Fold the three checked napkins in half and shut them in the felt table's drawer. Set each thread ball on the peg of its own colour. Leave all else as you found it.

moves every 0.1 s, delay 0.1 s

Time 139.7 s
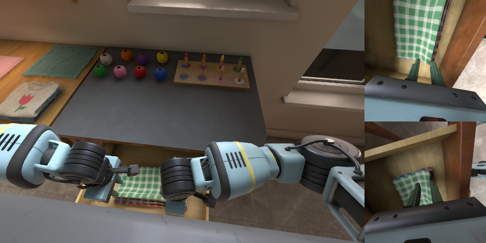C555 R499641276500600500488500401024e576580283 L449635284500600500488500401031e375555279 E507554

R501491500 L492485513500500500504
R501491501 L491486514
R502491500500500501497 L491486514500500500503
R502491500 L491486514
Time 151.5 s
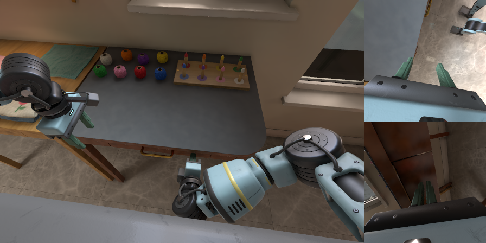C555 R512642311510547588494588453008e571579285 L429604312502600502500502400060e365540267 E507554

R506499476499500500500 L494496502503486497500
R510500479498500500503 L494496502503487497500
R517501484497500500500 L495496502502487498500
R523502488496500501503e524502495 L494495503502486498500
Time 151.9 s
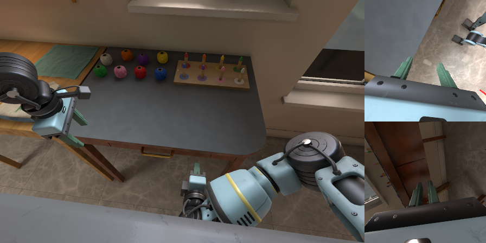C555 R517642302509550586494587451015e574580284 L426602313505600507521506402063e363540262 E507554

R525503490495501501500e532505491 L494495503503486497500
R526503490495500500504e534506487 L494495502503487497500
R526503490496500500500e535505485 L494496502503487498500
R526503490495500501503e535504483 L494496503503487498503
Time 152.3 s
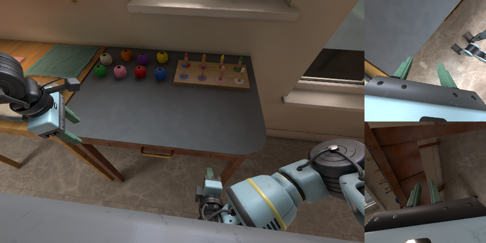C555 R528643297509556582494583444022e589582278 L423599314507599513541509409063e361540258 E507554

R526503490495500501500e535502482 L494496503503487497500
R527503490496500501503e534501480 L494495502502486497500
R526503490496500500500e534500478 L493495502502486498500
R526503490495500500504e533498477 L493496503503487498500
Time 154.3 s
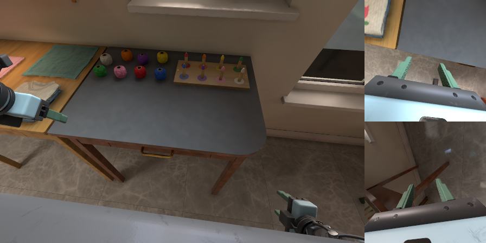C555 R587650275506583556490556418055e643559226 L408589319498592539600505493072e356539242 E507554

R527502489495500500500e507484472 L493495502502487497500
R526502490495500500500 L492496502502487497500
R521502492496500500500 L493497502502489498500
R516502494497500500500 L495497501502491499500
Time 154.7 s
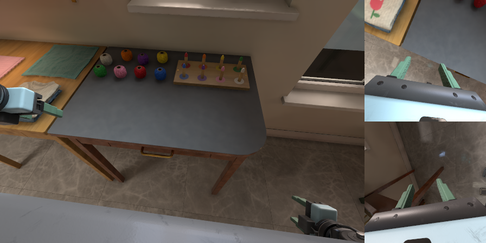C555 R598651270506587550490550414058e645552215 L405587320494591542599501512072e356539241 E507554

R512502496 L497498501501494499500
R507501497499500500503 L498499500501497499500
R503500499
L500500500
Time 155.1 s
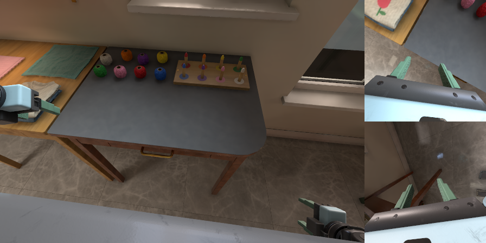C555 R601651269506588548490548413061e646550213 L404587320492590543598499518072e355539240 E507554

R500500500
hold
hold
hold
B504499497
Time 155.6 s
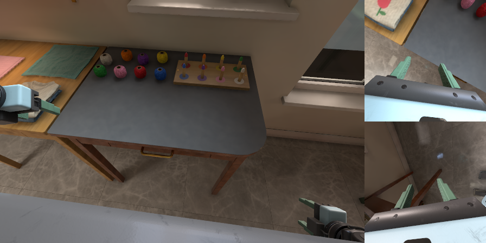C555 R601651269506588548490548413061e646550213 L404587320492590543598500518072e355539240 E507554

B516497487
B532494474
B544492465
B548491462
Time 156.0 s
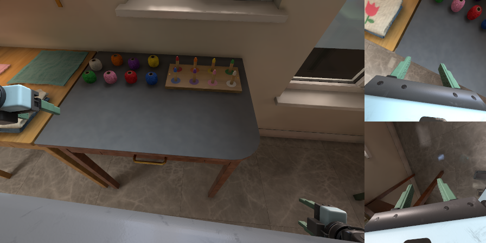C554 R604651267508588548486548414061e646550209 L410586327495590543599499514072e358539250 E507554

B543491465
B532493474
B516497487
L499499497500499500500
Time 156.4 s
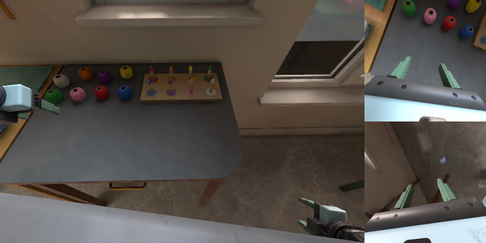C555 R599654268506588548489548413061e642552211 L402589321493590542598500517072e352541241 E507554

B499500500
B500500499
B502500498
B504499497
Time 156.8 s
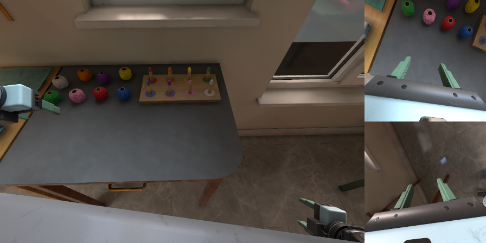C555 R600653269506588548490548413061e644552212 L403588320492590542598500519072e354541241 E507554

B505499496
B506499495
B507499495
B507499495
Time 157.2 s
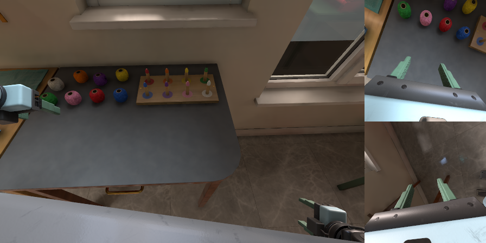C555 R598653268506588548490548413061e642552212 L401588320492590542598500519072e352541241 E507554

B508499494
B508499493
B509498493
B509498493
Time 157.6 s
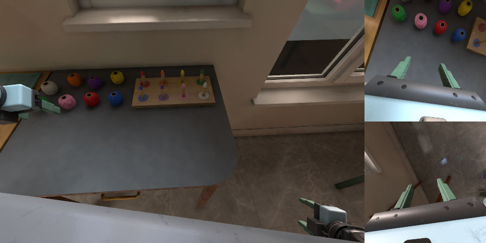C554 R598653268506588548490548413061e643552212 L401588320492590542598500519072e353541241 E507554

B509498492
B510498492
B510499492
B510499492
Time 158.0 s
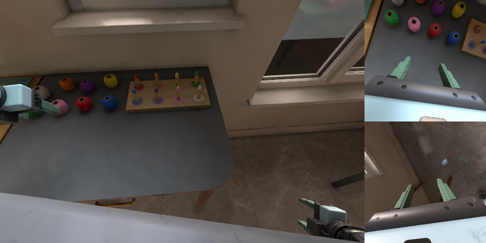C554 R598652267506588548489548413061e642550210 L402587321492590542598500518072e352539242 E507554

B511498491
B511498491
B510498492
B510498492
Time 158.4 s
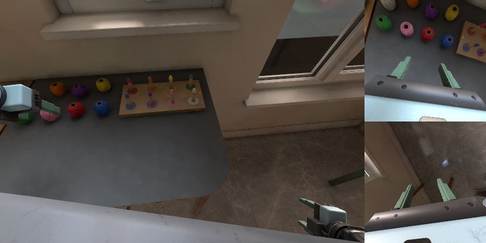C554 R600651267507588548488548413061e643550210 L403586323493590542599500517072e353538245 E507554

B510498492
B510498492
B509499493
B509499493
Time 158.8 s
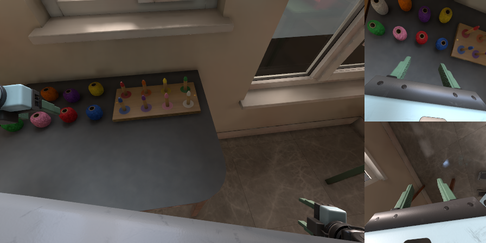C554 R600652271505588548490548413061e644551215 L402587321492590542598500520072e354540242 E507554

B508499493
B508498494
B507498494
B506499495
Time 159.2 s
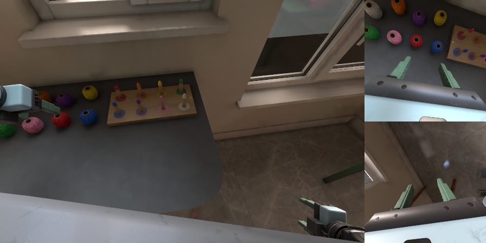C554 R598649268507588548489548413061e641548211 L401584322493590542598500517072e352536244 E507554

B505500495
B505499496
B504499497
B503499498
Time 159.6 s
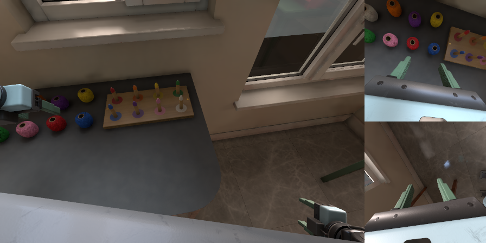C555 R600652262507588548488548413061e643551205 L404587318493590542599500517072e354539240 E507554

B502500498
hold
hold
hold
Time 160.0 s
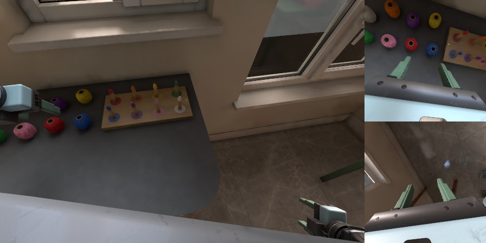C555 R599652262507588548488548413061e643551205 L403587317493590542599500517072e353539239 E507554

hold
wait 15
E510497
E536492
E569485
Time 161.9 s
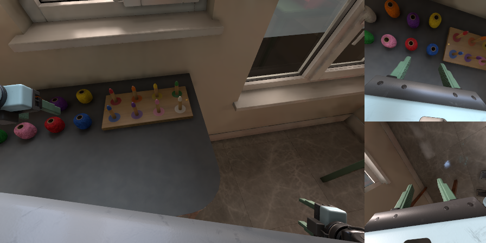C555 R599652262507588548488548413061e643551205 L403587317493590542599500517072e353539239 E508554

E598478
E613475
E610476
E587481
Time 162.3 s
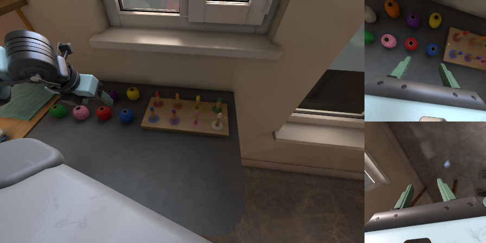C551 R606654234520588544464548420061e632552167 L433589342505590543599500489072e363541281 E532549

E553488
hold
hold
hold
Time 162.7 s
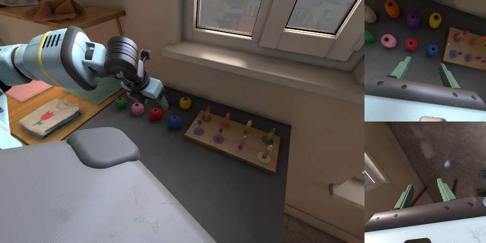C546 R598656194534588534438548438061e597555123 L475591357520590538589500453072e388544326 E546546

hold
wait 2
L501502501
L503504502
L505507503500501500500
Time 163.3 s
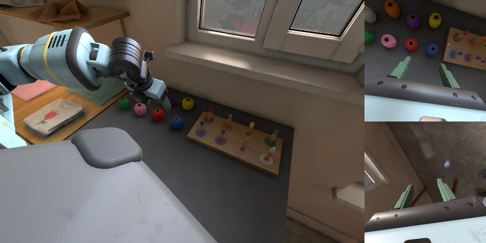C546 R597656193535588533437548439061e595555121 L478592358521590538588500452072e390544328 E546546

L508511504
L511515506500501500500
L513518508500501500500
L514519508500502500500
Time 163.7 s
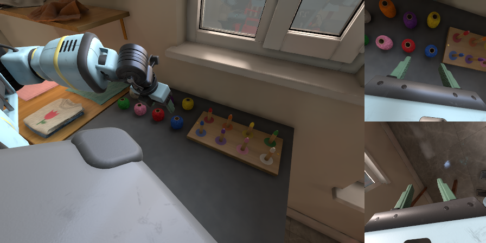C546 R597656193535588533437548439061e595555121 L482598360521590537587500451072e395545332 E546546

L514519508
L513519509501501500500
L513519508501502500500
L511516507
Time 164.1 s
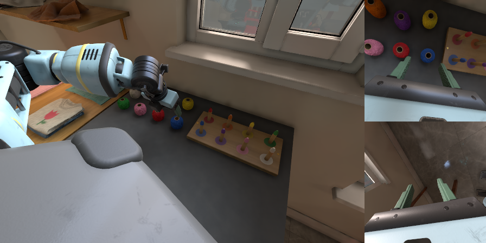C546 R597656193535588533437548439061e595555121 L488606364522590537586501449072e401546336 E546546

L509512506500501499500
L506508504
L503505502
hold
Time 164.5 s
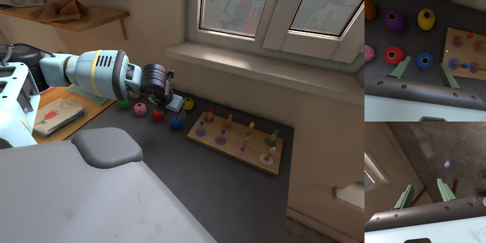C546 R597656193535588533437548439061e595555121 L491611366523590537585500447072e404548337 E546546

L501500500
hold
hold
L500501500
L500503501
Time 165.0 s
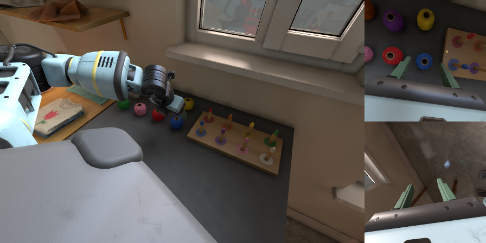C546 R597656193535588533437548439061e595555121 L492612366523590537585500447072e404548337 E546546

L501507502
L502510502
L502513503
L502515504500500500496
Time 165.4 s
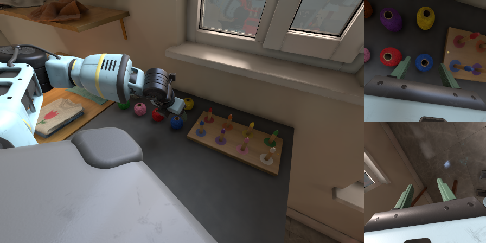C546 R597656193535588533437548439061e595555121 L492616367523590537585500447072e405549338 E546546

L501517503
L501517502500500500497
L501514501
L500511500
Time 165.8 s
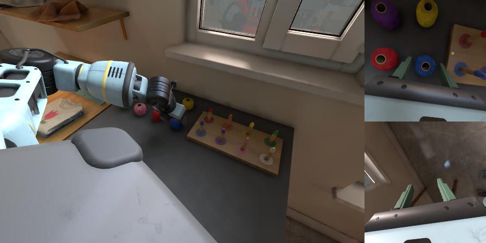C546 R597656193535588533437548439061e595555121 L493623368523590537585500447067e407551339 E546546

L500507500e502499501
L500504500e501497501
L500501500
hold
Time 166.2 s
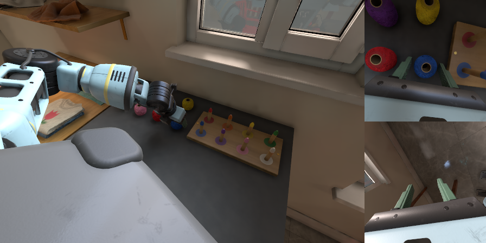C546 R597657193535588533437548439061e595555121 L493625368523590537585500447067e408551339 E546546

hold
L500500500500500500497
hold
L500500500500500500497
hold
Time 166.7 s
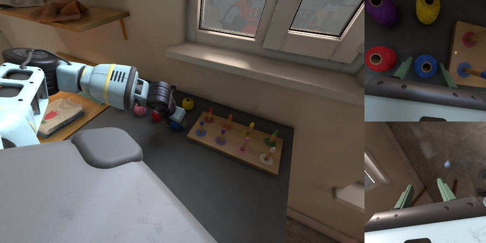C546 R597656193535588533437548439061e595555121 L493625368523590537585500447061e408551339 E546546

L500500500500500500497
hold
L500500500500500500497
hold
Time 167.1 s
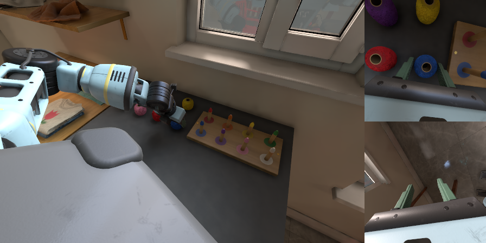C546 R597656193535588533437548439061e595555121 L493625368523590537585500447055e408551339 E546546

L500500500500500501497
hold
L500500500500500500497
hold
